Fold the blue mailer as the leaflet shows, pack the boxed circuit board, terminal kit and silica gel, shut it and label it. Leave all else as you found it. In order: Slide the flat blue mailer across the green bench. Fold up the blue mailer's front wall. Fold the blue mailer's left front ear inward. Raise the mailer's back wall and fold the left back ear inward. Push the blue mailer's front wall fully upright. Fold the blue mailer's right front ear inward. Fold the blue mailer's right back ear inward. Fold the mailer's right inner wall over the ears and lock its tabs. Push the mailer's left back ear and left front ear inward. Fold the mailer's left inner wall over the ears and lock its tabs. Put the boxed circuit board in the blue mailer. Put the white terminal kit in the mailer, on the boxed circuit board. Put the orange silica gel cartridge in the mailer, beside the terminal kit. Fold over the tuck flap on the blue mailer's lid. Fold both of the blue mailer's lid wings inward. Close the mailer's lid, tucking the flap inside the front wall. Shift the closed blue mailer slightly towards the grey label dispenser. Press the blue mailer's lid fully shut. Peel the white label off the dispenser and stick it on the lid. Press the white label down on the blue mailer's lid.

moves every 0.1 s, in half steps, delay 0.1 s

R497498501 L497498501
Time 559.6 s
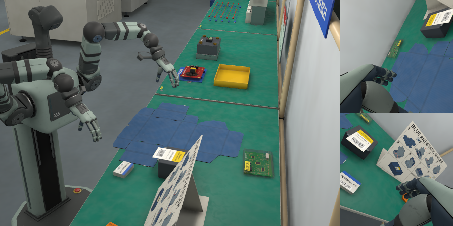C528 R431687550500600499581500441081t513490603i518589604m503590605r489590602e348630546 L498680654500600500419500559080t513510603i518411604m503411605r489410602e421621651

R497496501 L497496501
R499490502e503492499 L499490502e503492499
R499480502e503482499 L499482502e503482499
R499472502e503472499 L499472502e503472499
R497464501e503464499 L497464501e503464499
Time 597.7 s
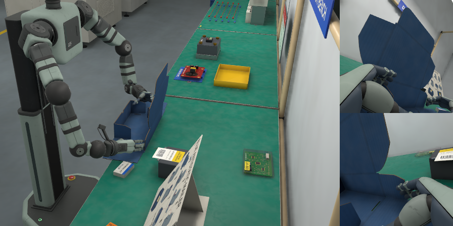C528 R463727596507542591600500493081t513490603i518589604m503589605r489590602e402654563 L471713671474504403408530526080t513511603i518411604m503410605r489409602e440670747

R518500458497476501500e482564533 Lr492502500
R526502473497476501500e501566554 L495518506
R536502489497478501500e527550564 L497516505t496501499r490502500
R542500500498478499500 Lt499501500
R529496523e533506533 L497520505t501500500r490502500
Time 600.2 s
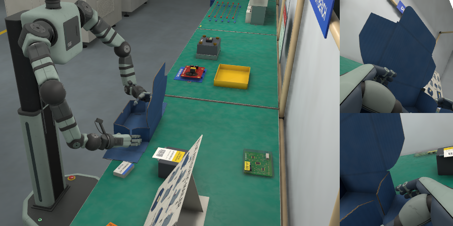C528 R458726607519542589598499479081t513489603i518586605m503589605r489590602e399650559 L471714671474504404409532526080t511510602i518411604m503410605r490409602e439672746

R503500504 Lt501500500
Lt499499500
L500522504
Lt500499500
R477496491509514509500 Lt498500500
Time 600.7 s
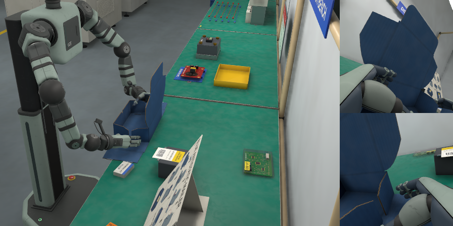C528 R459726607519542589598500479081t513489603i518588604m503589605r489590602e399649559 L470714670474503404409532526080t512509602i518411604m503410605r490411602e439672746

R439490475522536524500 L501520507t498501500
R408484465533552533500 Lt499501500r485501499
R403480462536556537500
R404482463536556537500 Lt497501499
R408486465536554535500 Lt498501499
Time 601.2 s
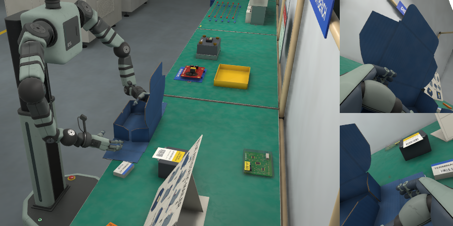C528 R437722598548528583575536445081t513489603i518588604m503589605r489590602e381643550 L470714670474503404409532526080t512509603i518411604m503410605r489411602e439672746

R418500463539552534500 Lt499501499
R432522461544548532500 Lt498501499r485501499
R461550470538538523500 Lt499501500r485500499
R494574488523520513500 L504522506t499501499
R531562506511508505500 Lt500501499r486500499
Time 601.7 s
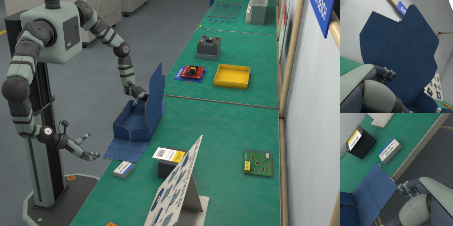C528 R423730589571518568541569440081t513489603i518588604m503589605r489590602e374647551 L470714671474503404409532526080t512509602i518411604m503410605r489410602e439672746

R555528515 Lt497501499
R555490515495496497500 Lt497501499
R539460512487488490500 Lt498501500
R522440510478476481500e486464482 Lt499500500
R513424510469464467500 Lr486500498
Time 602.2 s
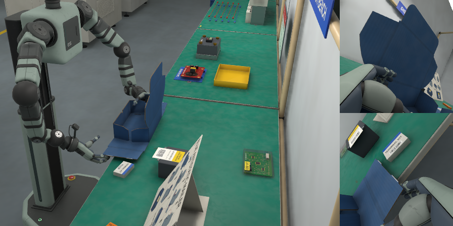C528 R433727592567517572550562439081t513489603i518589604m503589605r489590602e378646551 L470714671474503404409532526080t512509602i518411604m503410605r489410602e439672746

R511420519463458460500 Lt501499500
R515424529463454458500 Lt498498500
R521434543464452454500 Lt498498500r486502500
R526444557465452452500 Lt500499500
R533460566467450453500 Lt497499500r486506502
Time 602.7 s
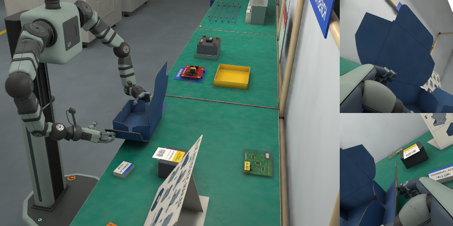C528 R436708601540523589588515456081t513489603i517589604m503589605r489590602e378638548 L471714671474503403409533525080t513506602i518411604m503410605r489407601e439672746

R539476572469450454500 Lt498500500r487506501
R539492567467450453500i502501500 Lt497500500
R537504557464450454500 L500522504
R532508540457452455500e556496518
R528510520449456454500 Lt501501500
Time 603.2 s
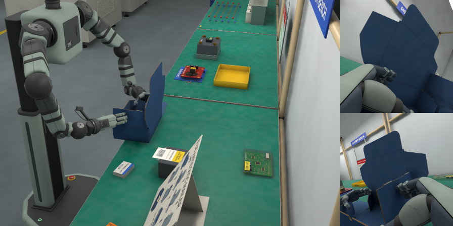C528 R445706617511543590595468504081t513489603i519589604m503589605r489590602e394639553 L471714671474503404409532526080t512505603i518411604m503410605r490411602e439672746

R525514508448460451500i500501500 Lt498501500
R525516508449460449500 Lr486501500
R529520509452458446500i499500500 Lt501500500
R536522508456454444500i499500500 Lt498500500r486501500
R530518508469464459500 Lt498500500
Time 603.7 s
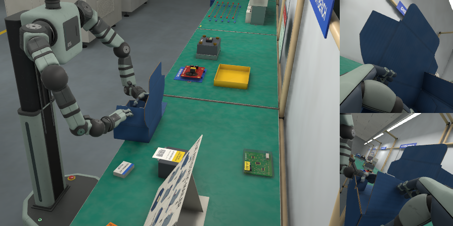C528 R451712618510574566559442557081t513489603i518589604m504589605r489590602e408634558 L470714670474503404409532526080t513506603i518411604m503410605r489410602e439673746

R515510505484484482500
Rm500501501 L501522507t499500499
R501502503499500502500 Lt501501499
Rm499501501 Lt497501499
Lt497501500
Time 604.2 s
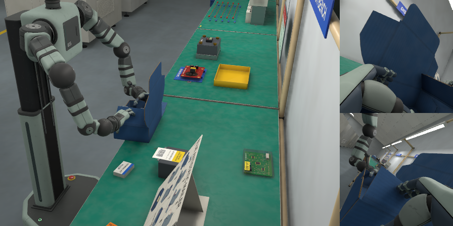C528 R453713617511577562549441564081t513489603i518589604m504590606r489590602e410633560 L471714670474503404409532526080t514505603i518411604m503410605r489410603e439673746

Rt499501500 Lt498501500r486501499
R510504507495492493500t499504501i500496501m500496499r500496500 Lt501501500
R522510510486480482500t500507501i500493501m500493499r500493500 Lt497500500
R527514513482474478500t500509501i500491501m500490500r500491500 Lt497500500r486501499
R527516513484474479500t500510500i500490500m500488500r500490500 Lt499500500
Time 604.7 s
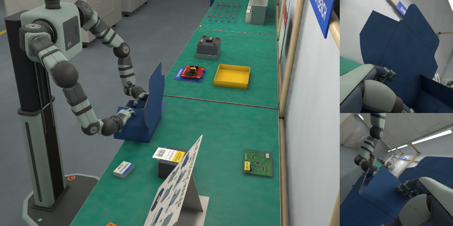C528 R456714619513581558535442574075t513496604i518582605m504585605r489583602e415633563 L470714671474503404409532526080t512506603i518411604m503410605r489410602e438673746

R523516513487480485500t500511500i500490500m500487501r500489500 Lt502501500
R517516515489486490500t500511500i500489500m499487500r500489500 Lt498500499
R514518513489492495500t500511500i500489500m499488500r500489500 Lt497501499
R510518511487496500500t500511500i500488500m500488500r500489500 Lt497501499
R508518511487500505500t500511500i500488500m500488500r500489500 Lt501502500
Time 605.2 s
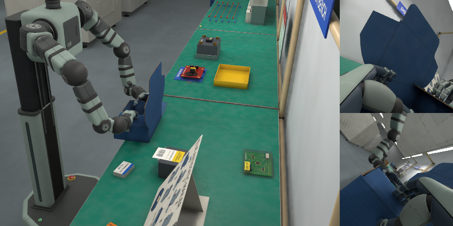C528 R460718622513585551520447583043t513513604i518567606m503569605r489566603e420634569 L470714671474503404409532526080t512505603i518411604m503410605r490411602e439673746

R506516510485502504500t499500500i499500500m501500500r500498500 Lt498501500
R506516510482502505500t500505499i500500499m500502499
R506516512480500506500t500509498i500497499m500500499r500502500 Lt500500499r486500499
R506516512477500507500t501508499m500497500r500498499 Lt497500500
R506516512475500506500 Lt498500499
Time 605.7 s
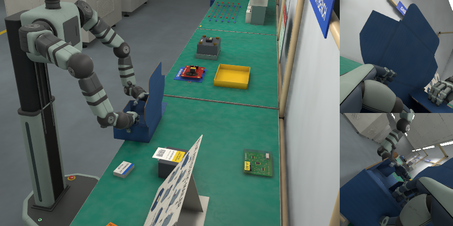C528 R461722622509593536522463590037t513515604i518564605m504565605r489562602e426627573 L470714670474503404409532526080t513505603i518411604m503410605r490410602e439673746

R504520511474502508500m500498500
R504520511472502507500 Lt498501499
R504520511472500509500e524472529 Lt499502500
R503520508472500509500e518476531 Lt501502500
R503520504472500507500t500509499i500498500e522480537 Lt497501500
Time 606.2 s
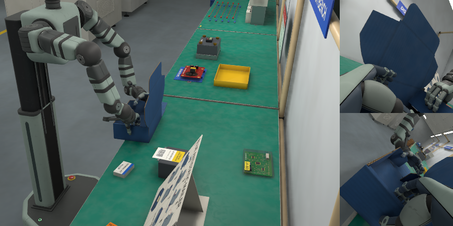C528 R461726623503599512524488596036t513515604i518562605m504564605r489561602e432619581 L470714671474503404409532526080t513505603i518411604m503410605r490410602e439672746

R502520501474500508500t500511499i500496500m500498500 Lt498501499
R502516501480502506500i500495500r500499500 Lt497500499r485500499
Rt500510498i500494499m500497499r500498500 Lt498501500
R501504503t500512498i499493499m500496500r500499500 Lt501502500
Rt501513497i499493499r500499500 Lt498501500
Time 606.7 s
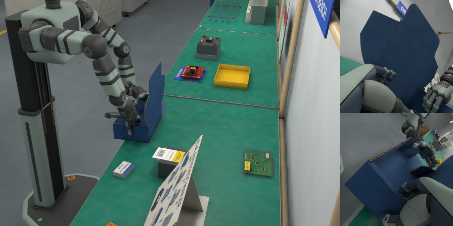C528 R461728622500600498524502597027t513520604i518559605m504561604r489560602e435615587 L470714671474503404409532526080t514505603i518411604m503410605r490410602e439672746

Rt501514497i500493499m500497500r500499500 Lt496500499
Rt501515496i500492498m500496499 Lt497500499
R502502505t501516496i500492498r500499500 Lt499501500
R501502503t501517495i499492498m500497499r500499500 L501520507t501502500
R501502498504500500500t501518495i499491498m500497499r500498500 Lt497501500
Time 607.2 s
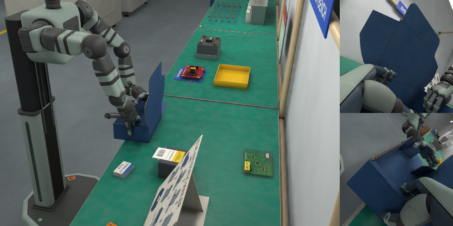C528 R461729621500600498524502597021t513523604i518557605m504558604r490558602e435616586 L470714670474503404409532526080t513506603i518411604m503410605r490410602e439672746

R502504496t502518494i500489497m500496499 Lt498500499r485501499
R501504494504500500500t502519494i500488497m500494499r500498500 Lt497500499
R502504492507500499500t502519493i500487496r500497500
R500504491512500497500t502519493i499486496m500493498 Lt499501500
R500504491515500496500t502520493i499484495m500492497r500496499
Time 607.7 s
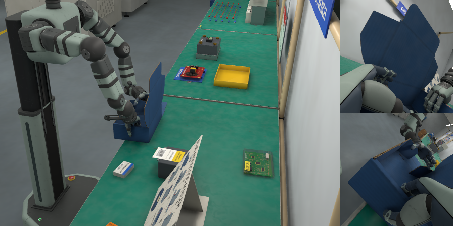C528 R461729620501600504523496597019t513526603i518557605m504558605r489558602e433618583 L470714671474503404409532526080t512505603i518411604m503410605r490410602e439672746

R499504488517502497500 Lt501501500
R499504488517502497500t502521492i499482494m500490496r501495498 Lt498501500
R499504488517500497500 Lr484500499
R499502488517500497500t502520492i499481493m500489496r501494498 Lt501501500
R500502491512502497500t502519492i499481493m500490496r500495499 L502522505t498500500
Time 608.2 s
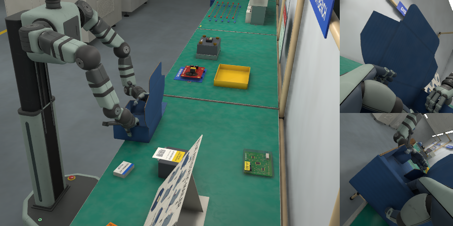C528 R460729618504598519523481595009t513533602i517554605m503555604r490556601e429625577 L470714671474503404409532526080t512506603i518411604m503410605r490410602e438673746

Rt502518492i500481493m501490496
R500498500503500499500t502517492i500483493m501491497
Rt503518491i499482493m501490497 Lt499500499
Rt503520490i498481492r500497500
Rt503522489i500480492m500489496 Lt498501499r484501499
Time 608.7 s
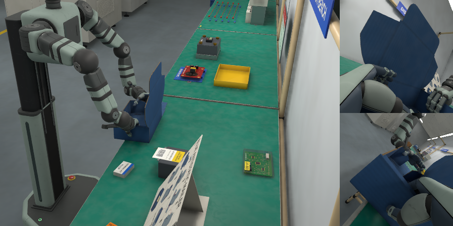C528 R460729618505597522523478595004t513535601i515551604m504551604r490553601e428626576 L471714671474503404409532526080t513505603i518411604m503410605r490410602e438673745

hold
Ri503480491r500496499 Lt498501500
hold
Lt500501500
Lt501501500r484501499
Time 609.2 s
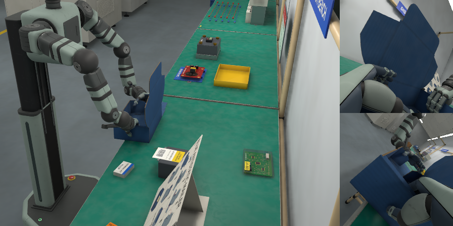C528 R460729618505597522523478595004t512535602i516550605m504551605r489552602e428626576 L470714671474503404409532526080t512506603i518411604m503410605r490410602e438673745

R501502498t503519491i501484493m500491495 L502518505t498500500
R501508498499502502500t502514494i501487494m500492496 L502504505
R502516501497502501500t501510497i501489496m500493497 L502488505t501500500e515470538
R502520501495502502500t501507498i501491497m500494498r500498499 L502476505t501503501e515464547
R499526502t500506499i500493498m500495498 L502472510504498511500t502504500r489501499e513460546
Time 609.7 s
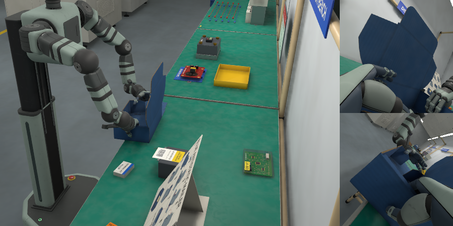C528 R461730618505598520523479595005t512533603i518550605m503550604r489552601e428627577 L471711671474504403408530526080t512507603i518411604m503410605r480410602e441668751

R497526501495502502500t500506498m500497498r500499500 L506478529508496515500t500504500r494501499e512450550
R497522501t501506498i500494498m500497499 L512484554515494520500r499500500e509440560
R496518498496500500500t501506498i500495498m500498499 L514492578519492525500t500501500r502499500
R496520498495500502500 L517502586523492526500r504499500
R496524498t501505499i500496499 L517522575529492523500r504499500
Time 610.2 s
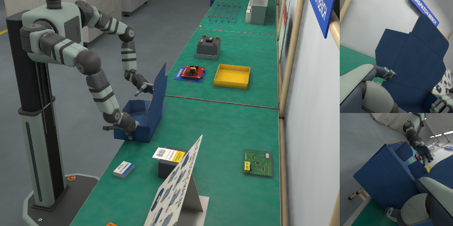C528 R461733619505598517523483596006t512532603i518549604m503550604r489551601e429628578 L474708686478513403403510523080t513511603i518411604m503410605r478411602e442652767

R495530497494502504500t501507498m501500501 L514546553535494515500r503499500
R495532496i499496499 L512568526541496502500r504499500
R494534495 L507574508540498495500r505499500
L504548500527500495500r506500500
R493534497m500499499 Lr506500500
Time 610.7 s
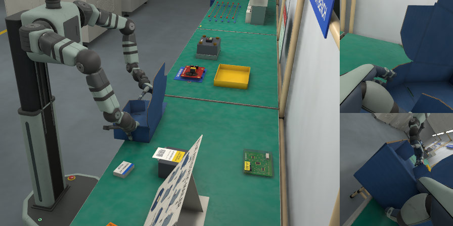C528 R461733619505599515523484596006t513532603i517549605m504551605r489551602e430628579 L477723694481542411402500521080t513510603i518411604m503410605r485410602e444648768

hold
hold
R493534497496500505500
hold
L504500497
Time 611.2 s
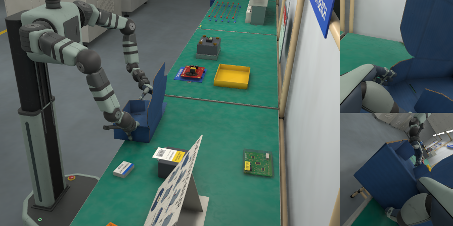C528 R461733619504599515523484596006t513532603i517549605m504551604r489551602e430628579 L477723694481543411402500521080t513510603i518411604m503410605r489410602e444647768

L504500495
hold
hold
R495534497 Lm501500500
R494532499489502504500t502515494i500491497m500497499r500499500
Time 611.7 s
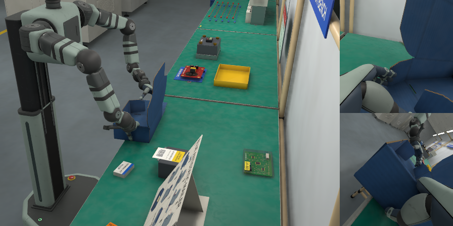C528 R461733619504599515523484596006t513532603i517549605m504551604r489551602e430628579 L477723694482543411402500521080t513510603i518411604m503411605r489410602e445647768

R496530500481502507500t504525487i500485493m500493497r501497499 L502502492
R496528503479500508500t504528484i499483492m500492497r501496499 L497506465
R495526502479500508500t504528484i498481491m500491496 L490508433m500499500
R496524500484502506500m500492497 L485508415
L481504414
